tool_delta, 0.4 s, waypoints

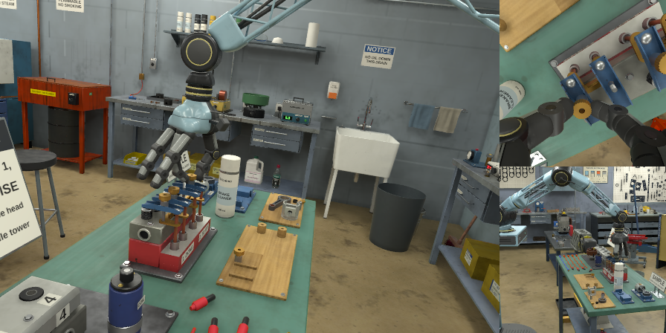R -107 262 824, -1 100 0, -72 0 -69, 16, tips 0 -22 175, 30 111 168, 0 18 177, -30 111 168. Camera 415, 3 27 96, 99 -12 0

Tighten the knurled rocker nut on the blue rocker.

R500499500500500514486t500529486i500487508m500457475r500487508
